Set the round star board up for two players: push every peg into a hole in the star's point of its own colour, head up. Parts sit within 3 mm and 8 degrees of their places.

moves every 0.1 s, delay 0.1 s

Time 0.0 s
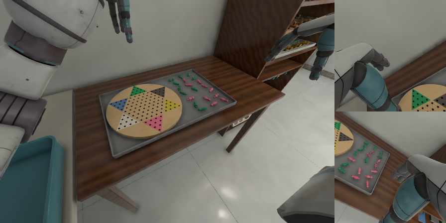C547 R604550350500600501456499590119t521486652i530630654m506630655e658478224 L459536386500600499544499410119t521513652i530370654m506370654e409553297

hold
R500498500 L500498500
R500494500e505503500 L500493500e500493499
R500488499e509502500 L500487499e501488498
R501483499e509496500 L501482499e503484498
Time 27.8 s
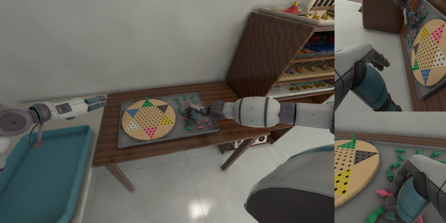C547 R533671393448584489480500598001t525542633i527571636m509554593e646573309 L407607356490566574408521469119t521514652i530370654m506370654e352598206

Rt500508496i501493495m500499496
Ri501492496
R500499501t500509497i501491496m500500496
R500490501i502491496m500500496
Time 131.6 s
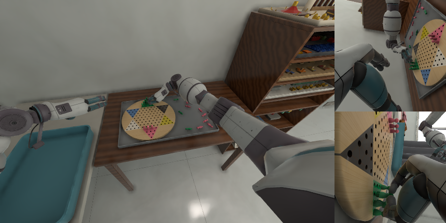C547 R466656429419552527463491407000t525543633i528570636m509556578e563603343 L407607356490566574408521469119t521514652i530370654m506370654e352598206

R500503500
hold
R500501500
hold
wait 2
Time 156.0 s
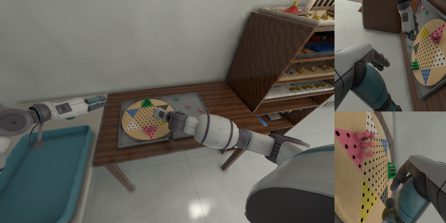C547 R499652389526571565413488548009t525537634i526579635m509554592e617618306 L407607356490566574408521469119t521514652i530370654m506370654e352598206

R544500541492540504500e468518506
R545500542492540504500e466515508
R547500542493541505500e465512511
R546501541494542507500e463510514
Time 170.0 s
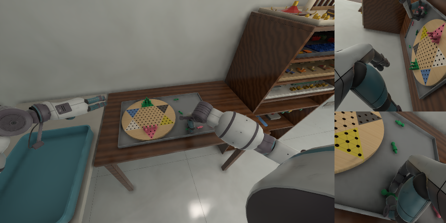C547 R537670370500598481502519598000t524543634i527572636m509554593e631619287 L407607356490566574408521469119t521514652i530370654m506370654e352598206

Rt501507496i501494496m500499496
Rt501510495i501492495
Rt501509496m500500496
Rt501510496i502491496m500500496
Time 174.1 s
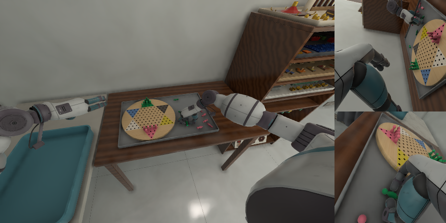C547 R533671384499600501400499503010t524537633i526578634m509555584e635601305 L407608356490566574408521469119t521514652i530370654m506370654e352598206

R500500500t500501500i500502501m499500505
Rt500503499i500499500
R500500500t500507497i501494498m500500498
R500494500t500510496i501491496m500500496
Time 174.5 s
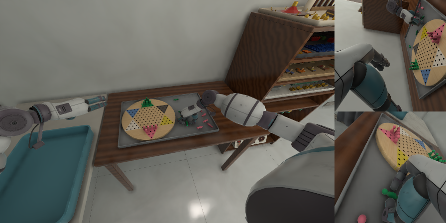C547 R533671384499600501400499503010t525537633i526581635m508554592e635601305 L407608356490566574408521469119t521514652i530370654m506370654e352598206

R501485500i501492497
R501474500498507501500t499495502i499503502m500500503
R500465499496520502500m500500503
R500467498495530504500i499506503
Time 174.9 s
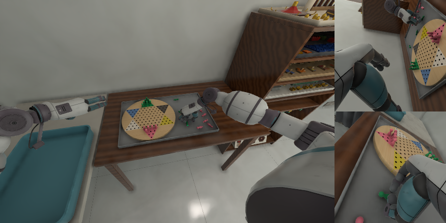C547 R534665384499600500400499507000t524545630i527573632m508554589e637598305 L407608356490566574408521469119t521514652i530370654m506370654e352598205

R500478496494534506500t500497501m500501502
R499490496494535507500
R499496496495534507500m500500501
R499499496496533508500
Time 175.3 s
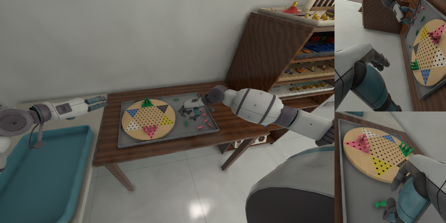C547 R533655383490599494415495553009t524538633i526579635m508555593e646588300 L407608356490566574407522469119t521514652i530370654m506370654e352598206

R498501495497533508500e507515475
R498501494497533508500e499535468
R498502494498534508500e490553460
R499502494498536509500e481562456
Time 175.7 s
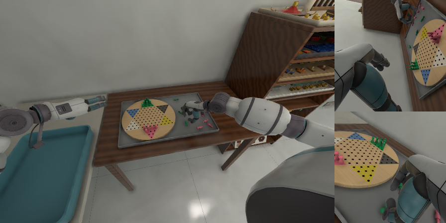C547 R531654380475597496451491587009t524537633i526579635m508554593e648594290 L407608356490566574408522469119t521514652i530370654m506370654e352598206

R499502494499538509500e479553462
R498502494500540509500e480540474
R497501494502540510500e477535482
R497502493503539510500e464548476
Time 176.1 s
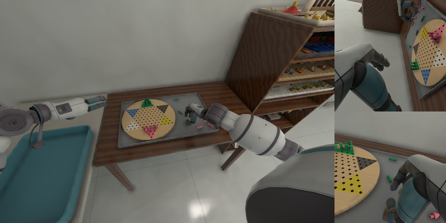C547 R530654379462592511505490599009t524537633i526579635m508554593e641615275 L406608356490566574407521469119t521514652i530370654m506370654e352598206

R496501494503538509500e447560470
R495503493504537508500e434563468
R494503493505538508500e427559471
R494505493506539508500e420552474
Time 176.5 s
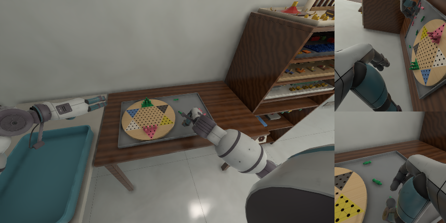C547 R529654377461585537558492581009t524537633i526579635m508554593e622637263 L406608356490566574407521469119t521514652i530370654m506370654e352598206

R494505494507541508500e415544478
R494508495509542508500e413536483
R493512496510542507500e415527489
R494517497508532504500e441515499
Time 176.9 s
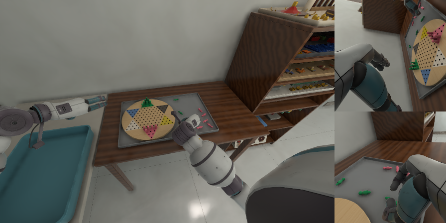C547 R529655376476576560591496541009t524537633i526579635m508554593e588655253 L406608356490566574408521469119t521514652i530370654m506370654e352598206

R495520498504518501500e471505503
R499517499501508500500e489502501
R499507500500503500500
hold
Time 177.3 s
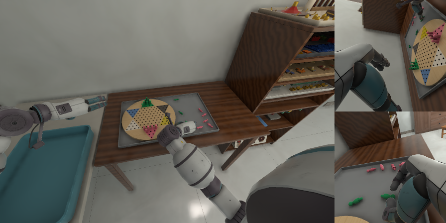C547 R528661375498568573600500504009t524537633i526579635m508554593e573659253 L407608356490566574408521469119t521514652i530370654m506370654e352598205

hold
hold
hold
R511510506500498500500
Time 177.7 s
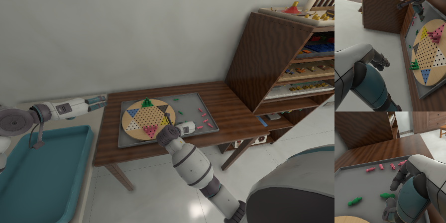C547 R528662376499568573600500502009t524537633i526579635m508554593e572659253 L407608356490566574408521469119t521514652i530370654m506370654e352598206

R519519512500496500500
R515520509e518497497
R506515503
R500511500
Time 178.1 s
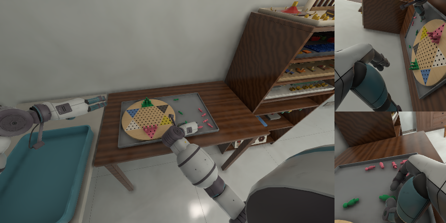C547 R533668379496568573600500505009t524537633i526579635m508554593e577658252 L406608356490566574407521469119t521514652i530370654m506370654e352598206

R499508500
R500504500
R500503500t500500501
R500503500
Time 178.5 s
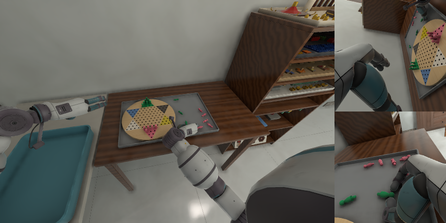C547 R533671379496568573600500506009t525538633i526579635m508554593e578658251 L407608356490566574408521469119t521514652i530370654m506370654e352598206

hold
hold
R501503501t499501501i500498500
Rt499504500i500495500
hold
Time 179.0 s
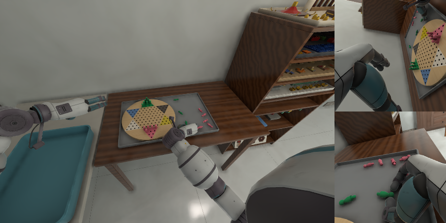C547 R533671379496568573600500506008t525538633i526578635m508554593e578658251 L407608356490566574408521469119t521514652i530370654m506370654e352598206

Rt499504500i501495500
Ri501495500
Rt499502500i501495500
Rt499499500i500499500
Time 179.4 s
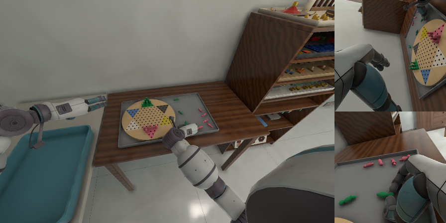C547 R533671379496569573600499506001t526542633i527572636m508554593e578658251 L407608356490566574408521469119t521514652i530370654m506370654e352598206

Rt499502499i500497498m500500499
Rt499506497i501494496m500500496
Rt500509496i502491495
Rm500500496
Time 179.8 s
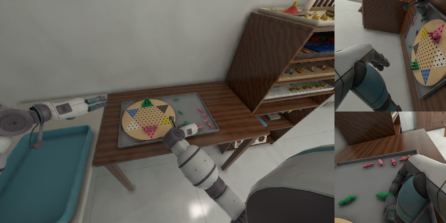C547 R533671379496569573600499506000t525542632i527570634m508554590e578658251 L407608356490566574408521469119t521514652i530370654m506370654e352598206

R500501501t500510496i501491496m500500496
R500492501
R499479500501499500500m501500496e502499505
R498459501501496500500t501508497i502492496m501500496e506497512
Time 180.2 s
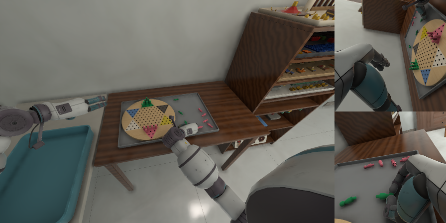C547 R533670379496569573600499506000t525543632i527570635m508554586e578658251 L407608356490566574408521469119t521514652i530370654m506370654e352598206

R496446503500491500500t501505499i501495498e513495517
R492449507498477498500t501504499i501496498m500500496e536488519
R486460511497462496500t501505498i501495497m500500496e561478520
R481471515498455495500t501506497i501493497m500501497e573468525
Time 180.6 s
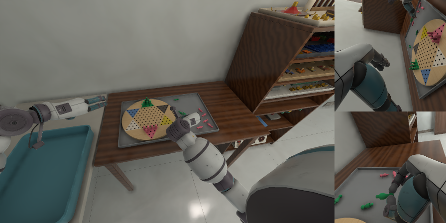C547 R530649381480570569595497530000t525543633i527570635m509554581e585656258 L407608356490566574408522469119t521514652i530370654m506370654e352598206

R477480517498454494500t501507496i501492496e572459533
R472489519499455491500t501508496m500501499e566452541
R468495521500455489500t502510496i502491495e558446549
R467499522501455488500e549441555
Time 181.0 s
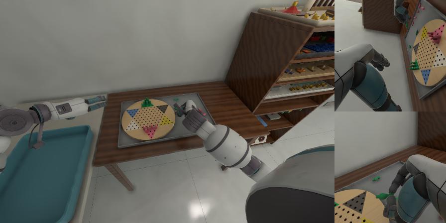C547 R517642387453577544556488582000t525543633i527570635m509556579e613640272 L406608356490566574407521469119t521514652i530370654m506370654e352598206

R468498523503456488500i502490495e538438558
R471498521505459488500
R474498520506463489500
R475499518507466490500e500467539
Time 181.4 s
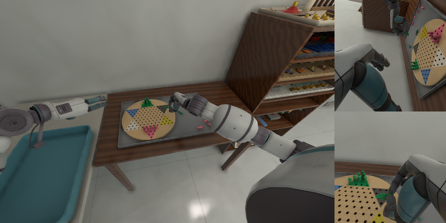C547 R503642395451586517496478597000t525543633i528570636m509556578e628616296 L406608356490566574408521468119t521514652i530370654m506370654e352598206

R476498518508469491500e493475535
R475499517509470491500
R476498518510471492500
R476499517511471492500
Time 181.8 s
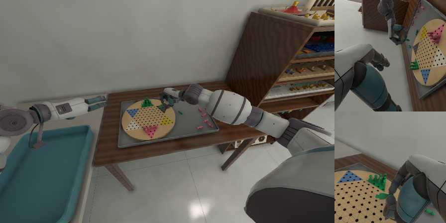C547 R494641401459591508455472585000t525543633i527570636m509556578e626603313 L407608356490566574408521468119t521514652i530370654m506370654e352598206

R475499517513472492500
R475498516514472492500
R475499516514473493500
R474499516515473494500
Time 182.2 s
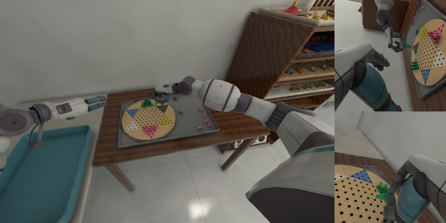C547 R484641407468594510421467552000t525543633i527570636m509556578e617594327 L407608356490566574408521468119t521514652i530370654m506370654e352598206

R472500516517472494500
R471499516520471494500
R471500516523470494500
R472501515527468494500
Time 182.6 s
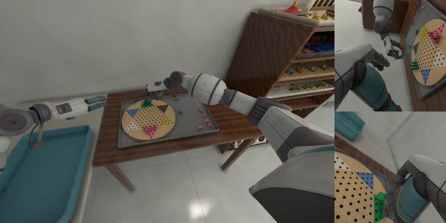C547 R471640416470592524405469501000t525543633i527570636m509556578e602596336 L407608356490566574408521468119t521514652i530370654m506370654e352598206

R474502514530468495500
R479503510532469496500
R485505507529474497500
R492507504521483498500
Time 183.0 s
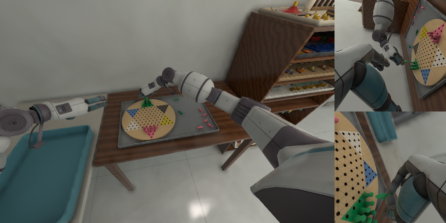C547 R460641422460579547416488448000t525543633i527570636m509556578e587599340 L407608356490566574408521468119t521514652i530370654m506370654e352598205

R497509502512490499500
R500506501
Rt502506498i501493497
Rt501505498i500495497
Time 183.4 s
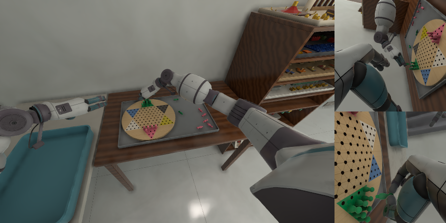C547 R458643423454571553423498436000t525543633i527570636m509556578e584602340 L407607356490566574408521469119t521514652i530370654m506370654e352598206

hold
Rt501505498
Ri501495498
hold
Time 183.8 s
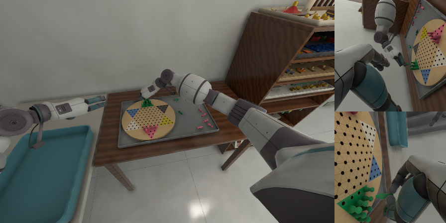C547 R458643423454572553423498437000t525543633i527570636m509556578e584602340 L407608356490566574408521469119t521514652i530370654m506370654e352598206

hold
R507503501495503500500
R516505503488507499500
R531507506478513499500i501495497e511492501
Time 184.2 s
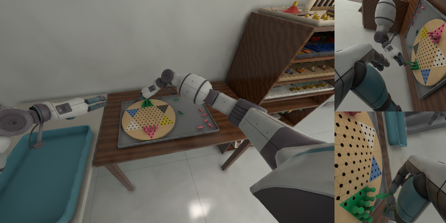C547 R461644423456574551421495439000t526543633i527570636m509556578e584602339 L407608356490566574408521469119t521514652i530370654m506370654e352598206

R544508509470517499500e515489501
R554506510466519498500e517488500
R558503510466520497500t501507497i501494497e517488500
R559500511467520497500t501508496i501493496e517487500
